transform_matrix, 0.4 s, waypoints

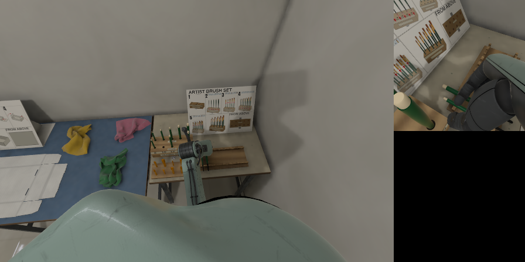R 446 343 871, 10 52 -85, 80 -54 -24, 5, tips 19 39 149, 21 74 150, 8 53 90, -13 49 80. Base. Head 40 54. Camera 86 47 1677, 45 37 -81, 64 -77 0
matrix: 0.586 0.805 0.096 0.446 0.660 -0.543 0.519 0.343 0.470 -0.240 -0.849 0.871; gripper: 0.005; thumb: 0.019 0.039 0.149; index: 0.021 0.074 0.150; middle: 0.008 0.053 0.090; ring: -0.013 0.049 0.080
base: 0.000 0.000 0.000
head: 0.692 0.951

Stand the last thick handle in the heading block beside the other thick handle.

matrix: 0.630 0.741 -0.233 0.464 0.774 -0.572 0.272 0.326 0.068 -0.352 -0.933 0.854; gripper: 0.006; thumb: 0.020 0.039 0.148; ring: -0.013 0.048 0.081
head: 0.690 0.951
